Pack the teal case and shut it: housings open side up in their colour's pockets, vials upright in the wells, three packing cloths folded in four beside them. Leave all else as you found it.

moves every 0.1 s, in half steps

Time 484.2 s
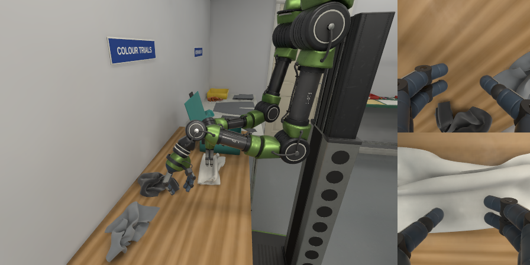C523 R515649496500600500487500401049t500466646i512533647m488533646e591583513 L480626408500600500411500454039t500529645i512472647m488473647e581585414

R503540501
R503538501
R503532501
R503524501
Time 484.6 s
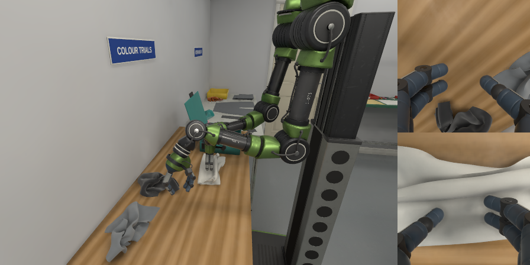C523 R515656496501600499487500401049t500466646i512533647m488533646e590583513 L480626408500600500411500454039t500529645i512472647m488473647e581585414

R503514501
hold
hold
hold
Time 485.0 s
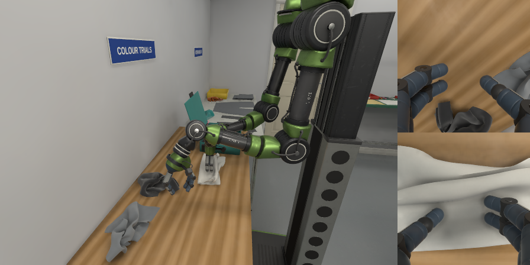C523 R515657496500600500486500401049t500466646i512533647m488533646e590583513 L480626408500600500411500454039t500529645i512472647m488473647e581585414

Rt500505500i500495500m500495500
hold
hold
Rt500505500i500495500m500495500
Rt500505500i500495500m500495500
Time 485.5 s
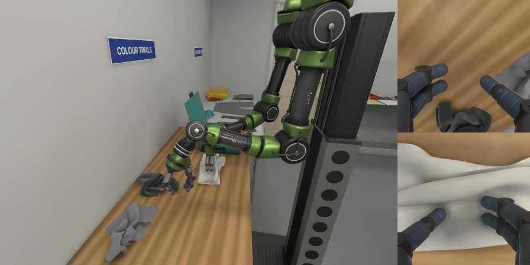C523 R515657497500600500486500401041t500470646i512529647m488528646e590583513 L480626408500600500411500454039t500529645i512472647m488473647e581585414

Rt500505500i500495500
Rt500505500i500495500m500496500
Rt500505500i500495500m500496500
Rt500505500i500495500m500496500
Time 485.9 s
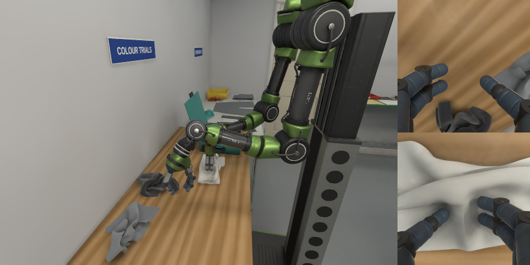C523 R515657497500600500486500401033t500474645i512524647m488524646e590583513 L480626408500600500411500454039t500529645i512472647m488473647e581585414

Rt500505500i500495500m500496500
Rt500505500i500495500m500496500
Rt500505500i500495500m500496500
Rt500505500i500495500m500496500
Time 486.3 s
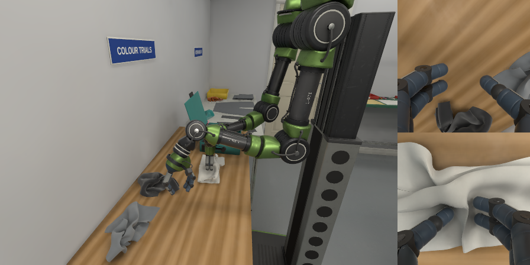C523 R515657497500600500486500401023t500479645i512519647m488520646e590583513 L480626408500600500411500454039t500529645i512472647m488473647e581585414

Rt500505500i500495500m500496500
Rt500505500i500495500m500496500
Rt500505500i500495500m500496500
Rt500505500i500495500m500496500
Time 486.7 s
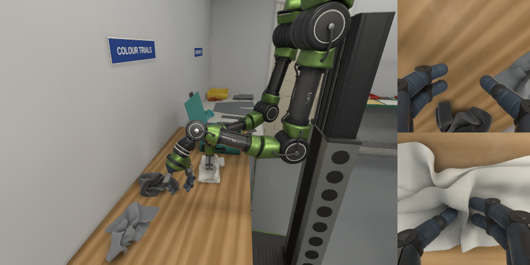C523 R515657497500600500486500401014t500484645i512515647m488516646e590583513 L480626408500600500411500454039t500529645i512472647m488473647e581585414

Rt500505500i500494500m500496500
Rt500505500i500494500m500495500
R503504501t500505500i500494500m500495500
Rt500505500i500493499m500495500
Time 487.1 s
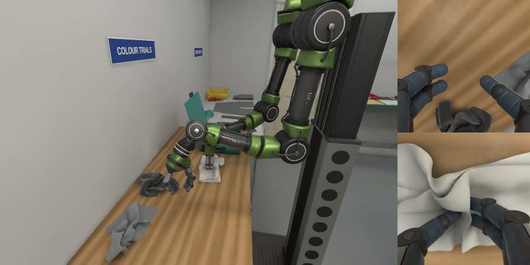C523 R515657496500600499486499401005t500489646i512511647m488511647e590583513 L480626408500600500411500454039t500529645i512472647m488473647e581585414

Rt500506500i500498499m500495500
Rt500501500m500494500
Rt500501499m500494499
Rm500493499
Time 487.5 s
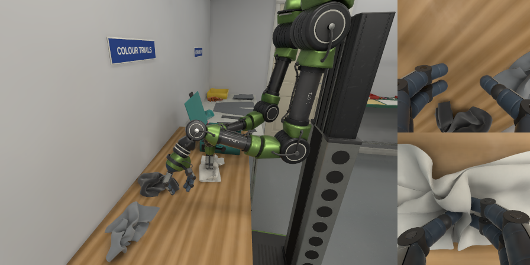C523 R515657496500600499487499401003t500489646i512510647m488508648e590583513 L480626408500600500411500454039t500529645i512472647m488473647e581585414

Rt500507497i500495498m500495497
Rt500515494i500489496m500489495
Rt500522489i500484493m500484492
Rt500523488i500483492m500482491
Ri500483492
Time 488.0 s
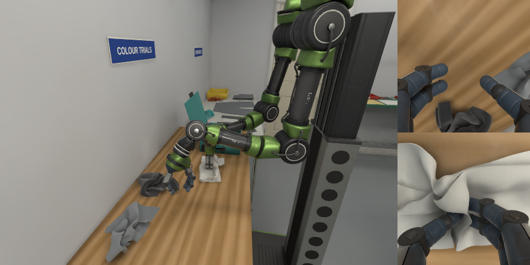C523 R515657496500600499487499401000t500492645i512509646m488507647e590583513 L480626408500600500411500454039t500529645i512472647m488473647e581585414

hold
hold
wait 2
R504494501
R504484501
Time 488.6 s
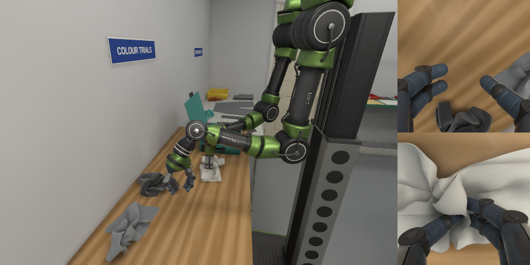C523 R515657497500600499486499401000t500492645i512507646m488507647e590583513 L480626408500600500411500454039t500529645i512472647m488473647e581585414

R504466501500498500500
R503452501500496500500
R504444501503496501500
R505442503503494501500
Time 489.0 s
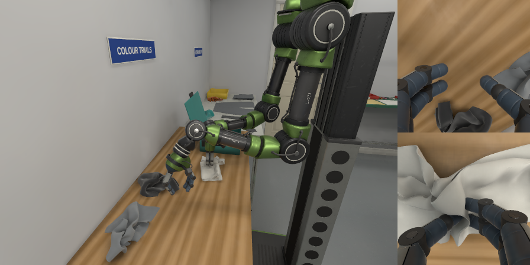C523 R515651497500600499488499401000t500493645i512507646m488507647e592583514 L480626408501600500411500454039t500529645i512472647m488473647e581585414

R503442503502492499500
R503444503500488500500
R502444506500484500500
R504444507500482500500
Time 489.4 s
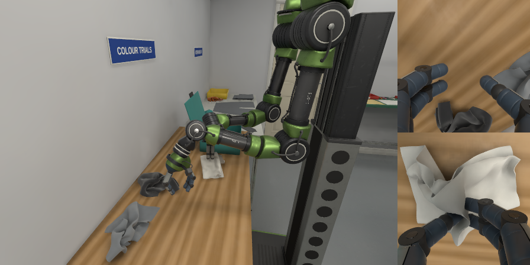C523 R515640497500600500494500400000t500493645i512507646m488507647e593583514 L480626408501600500411500454039t500529645i512472647m488473647e581585414

R504442507500480500500
R505444509500480500500
R503444510500480500500
R503444510500480500500
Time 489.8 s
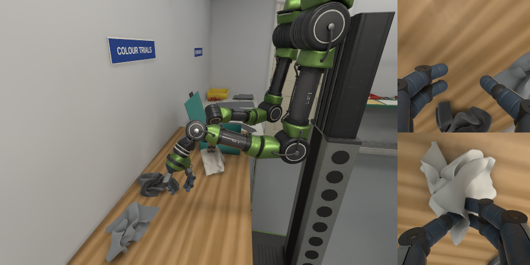C523 R516631498500600500506500400000t500493645i512507646m488507647e596584515 L480626408500600500411500454039t500529645i512472647m488473647e581585414

R502442508500480500500
R504444507500480500500
R504452507500482500500
R504464507502486499500
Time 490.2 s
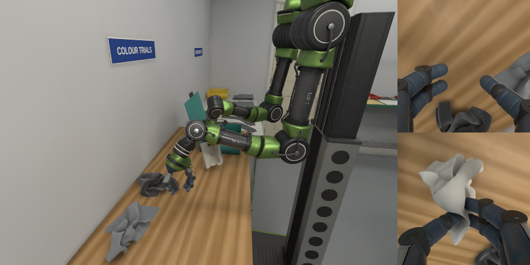C523 R516621499500600500518500402000t500493645i512507646m488507647e597584516 L480626408500600500411500454039t500529645i512472647m488473647e581585414

R503478503
R503490501
hold
hold
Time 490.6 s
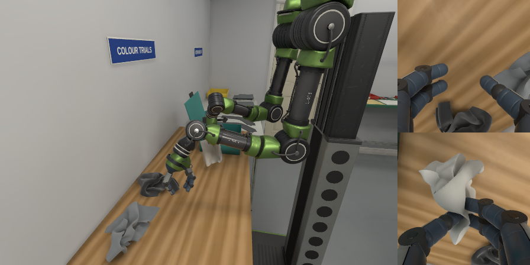C523 R516619500500600501521500402000t500493645i512507646m488507647e596584516 L480626408500600500411500454039t500529645i512472647m488473647e581585414

hold
hold
hold
hold
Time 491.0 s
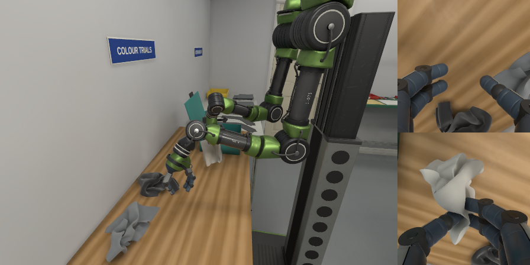C523 R516619500500600501521501402000t500493645i512507646m488507647e596584516 L480626408500600500411500454039t500529645i512472647m488473647e581585414

hold
hold
hold
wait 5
R503506491 L500496485498500507500
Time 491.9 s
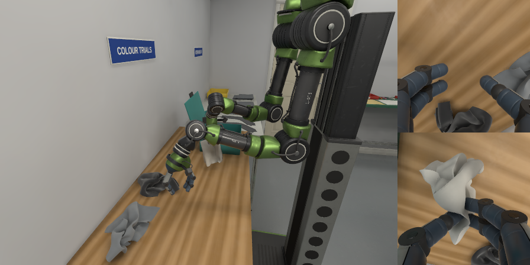C523 R516619500500600501521501402000t500493645i512507646m488507647e596584516 L480626408500600500411500454039t500529645i512472647m488473647e581585414

R502514480498500501500 L496492468496500514500
R504526465 L493488444492500521500
R504532455 L490484428488500529500
R508540447 L488482416486500534500
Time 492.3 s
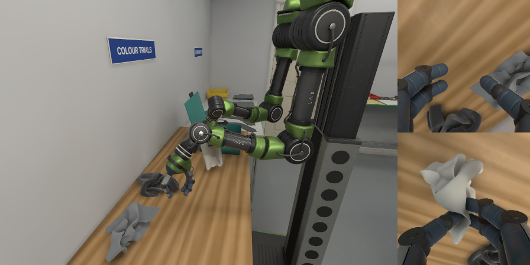C523 R516622496500600500521500402000t500493645i512507646m488507647e596584515 L479625402492600497411492454039t500529645i512472647m488473647e585585414

R510544446 L487482412486500536500
R511546450 L486480410486500536500
R512548452 L487482412486500536500
R514548451 L487482412484500536500
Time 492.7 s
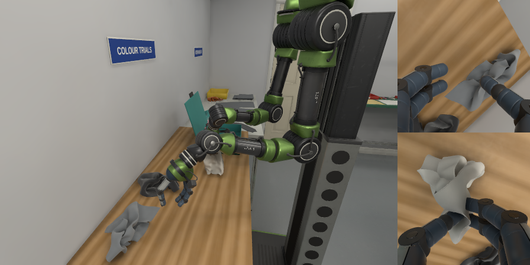C523 R517630487500600500521500402000t500493645i512507646m488507647e595584513 L476622386472595490415471456039t500529645i512472647m488472647e591585415

R514548451 L487484414484500535500
R516548451 L489486426487500531500
R515548453 L492488442491498524500
R514548451 L495492466494498514500
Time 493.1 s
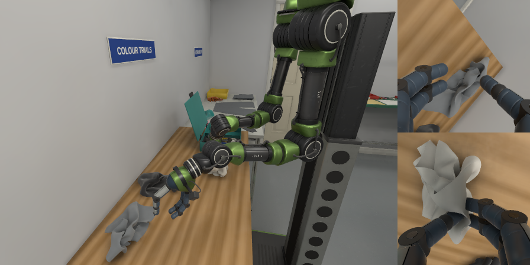C523 R520639477500600500521500402000t500493645i512507646m488507647e594583510 L472619371453586482424450459039t500529645i512472647m488472647e593585417

R515548453
R515548453
R515548453
R514546451
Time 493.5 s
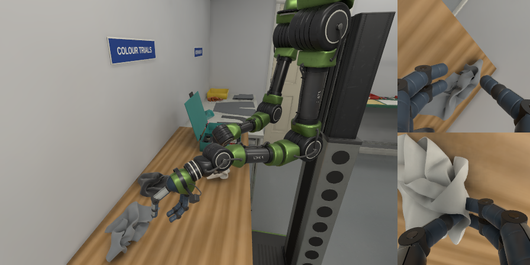C523 R521648469500600500521500402000t500493645i512507646m488507647e592582506 L472618369451585480425447459039t500529645i512472647m488472647e593585417

R516544451
R513534456
R511526467
R506514479
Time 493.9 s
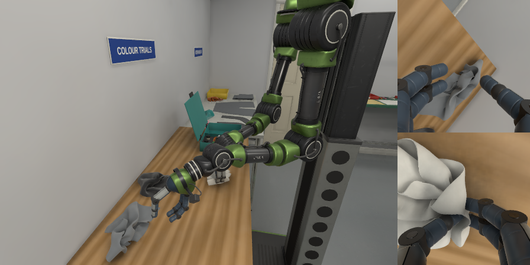C523 R523654461500600500521500402000t500493645i512507646m488507647e589581502 L472618369451585480425447459039t500529645i512472647m488472647e593585417

hold
hold
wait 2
Rt500520489i500486493m500484492
Rt500508495i500497497m500494496
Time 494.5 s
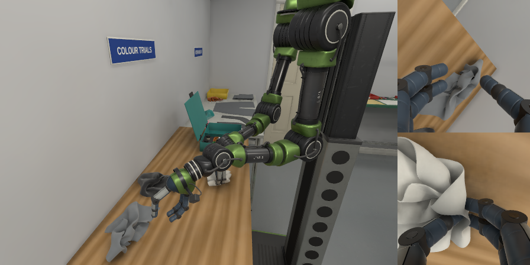C523 R524655460500600500521500402000t500493645i512507646m488507647e588580501 L472618369451585480425447459039t500529645i512472647m488472647e593585417

Rt500487500i500514501m500513500
Rt500474501i500524501m500523500
Rt500471501i500526501m500527500
R503498501t500481500i500518500m500519500
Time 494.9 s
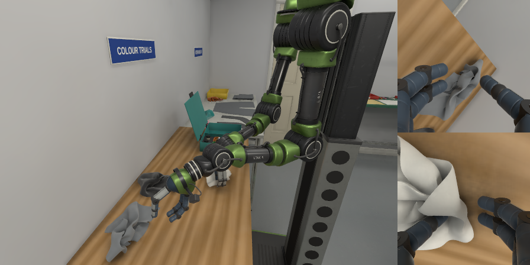C523 R524655460500600500521500402043t500469646i512529647m488528647e588580501 L472618369451585480425447459039t500529645i512472647m488472647e593585417

Rt500493500i500508500m500509500
Ri500502500m500502500
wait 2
R503478501t500495500i500505500m500505500
R504452505t500486500i500513500m500513500
